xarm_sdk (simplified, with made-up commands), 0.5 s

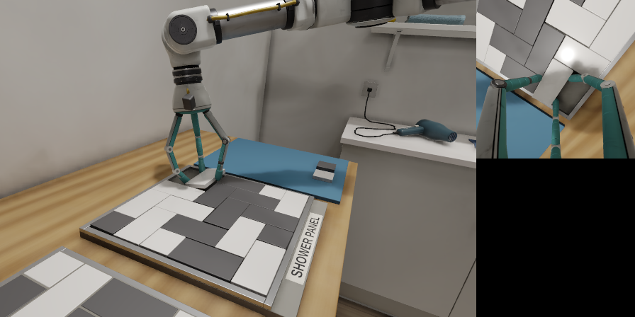R 639 -280 31, -21 2 -98, 98 -4 -21, 63, tips 0 -39 199, 32 19 199, -32 19 199. Base. Camera 373 253 303, 30 -88 -36, -93 -35 8
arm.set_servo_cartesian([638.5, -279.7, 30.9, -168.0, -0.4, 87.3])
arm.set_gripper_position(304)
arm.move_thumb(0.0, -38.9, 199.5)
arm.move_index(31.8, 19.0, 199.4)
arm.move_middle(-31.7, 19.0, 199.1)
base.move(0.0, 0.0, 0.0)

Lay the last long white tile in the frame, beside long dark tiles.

arm.set_servo_cartesian([639.3, -279.9, 28.4, -168.1, -0.3, 87.3])
arm.set_gripper_position(321)
arm.move_thumb(0.0, -41.2, 199.6)
arm.move_index(32.9, 19.6, 199.3)
arm.move_middle(-32.9, 19.7, 199.2)
base.move(0.0, 0.1, 0.0)
